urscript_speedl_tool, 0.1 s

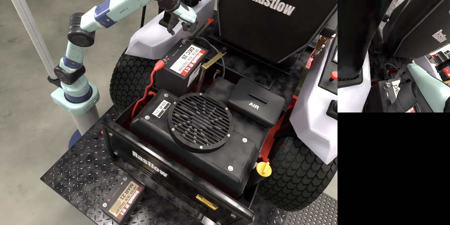R 104 576 757, 1 100 0, 96 -1 27, 39, tips 16 9 118, 15 82 117, 6 44 74, -9 40 66, -22 39 59. Camera 1929, 7 83 55, 100 -9 0

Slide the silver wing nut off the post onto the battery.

speedl(in_tool([0.001, 0.014, 0.002, -0.03, 0.01, -0.17]), a=5)
rq_move(185)
set_thumb([0.003, 0.038, 0.000])
set_index([0.002, -0.035, 0.003])
set_middle([0.000, 0.000, 0.000])
set_ring([0.000, 0.000, 0.000])
set_little([0.000, 0.000, 0.000])
